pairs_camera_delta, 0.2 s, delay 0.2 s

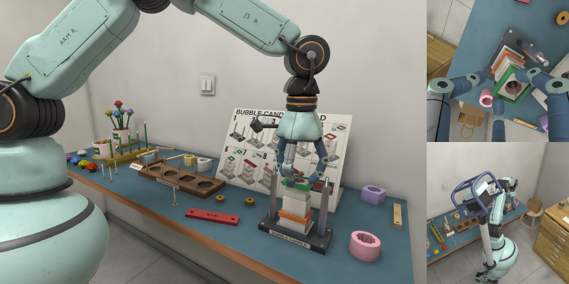R 183 78 520, 2 97 26, 60 -22 77, 49, tips 0 -27 146, 30 19 147, -30 19 148. Base. Camera 1174, -2 -97 -26

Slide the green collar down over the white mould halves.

position x=+7 y=+5 z=+13 rotation rx=-0.2 ry=-0.1 rz=+0.2 grip=-1 thumb thumb_x=+0 thumb_y=+0 thumb_z=+0 index index_x=+0 index_y=-1 index_z=+0 middle middle_x=+0 middle_y=-1 middle_z=+0 | base forward=+0 left=+0 turn_left=+0.0
